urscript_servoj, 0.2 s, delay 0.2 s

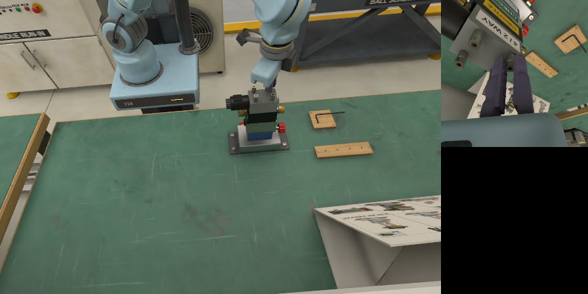R joints -68 31 -26 87 -6 76 -39, 404 418 217, 0 1 -100, -83 56 0, 9. Torso joints 472. Base. Camera 873 287 654, -56 -1 -83, 6 100 -5
servoj([-1.1810, 0.5472, -0.4602, 1.5221, -0.1058, 1.3254, -0.6776])
rq_move(223)
set_torso([0.472])
set_base([0.000, 0.000, 0.0000])

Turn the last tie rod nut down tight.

servoj([-1.3307, 0.6185, -0.7247, 1.5016, 0.0386, 1.3962, 0.1211])
rq_move(254)
set_base([0.000, 0.000, 0.0003])
